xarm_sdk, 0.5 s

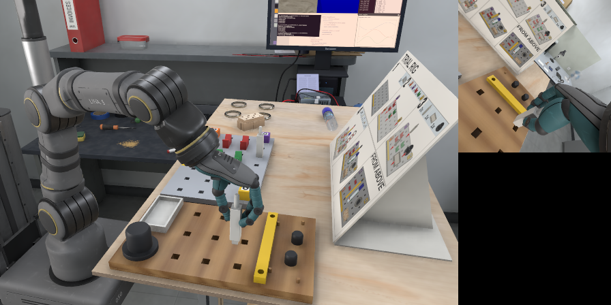R 480 -137 100, 0 0 -100, 100 1 0, 11, tips 13 27 104, 18 50 105, 3 51 105. Base. Camera 576 -591 438, -21 87 -44, 97 23 -1
arm.set_servo_cartesian([479.7, -137.3, 100.3, -180.0, 0.3, 90.7])
arm.set_gripper_position(118)
arm.move_thumb(12.8, 26.7, 104.2)
arm.move_index(18.4, 50.4, 105.3)
arm.move_middle(2.9, 50.6, 105.2)
base.move(0.0, 0.0, 0.0)

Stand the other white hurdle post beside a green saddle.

arm.set_servo_cartesian([425.5, -15.8, 115.6, -180.0, 0.2, 90.7])
arm.set_gripper_position(0)
arm.move_thumb(14.0, 41.0, 99.6)
arm.move_index(17.6, 41.6, 102.3)
arm.move_middle(3.3, 45.4, 103.0)
